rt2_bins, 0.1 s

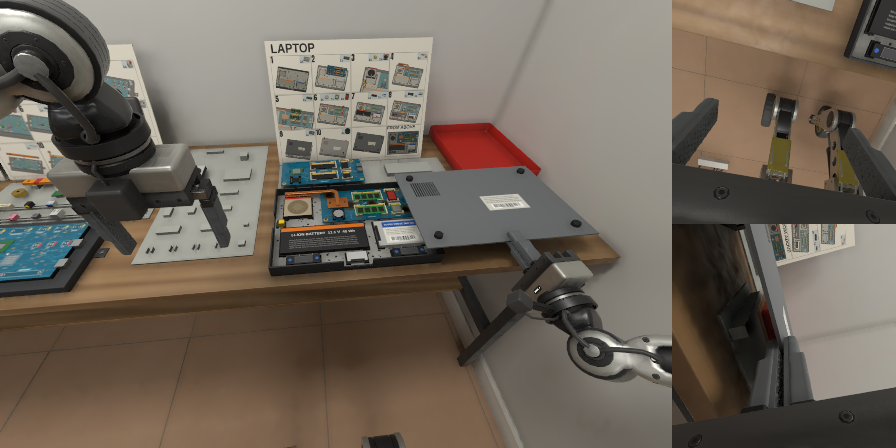R 417 -375 60, 100 1 -1, 1 0 100, 3. L 364 175 182, 0 0 -100, 0 -100 0, 110. Base. Head -6 46. Camera 120 -8 441, 69 -7 -72, -10 -100 0

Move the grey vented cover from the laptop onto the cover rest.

0 128 117 125 128 128 128 255 128 128 128 128 128 128 0 128 128 128 128 128
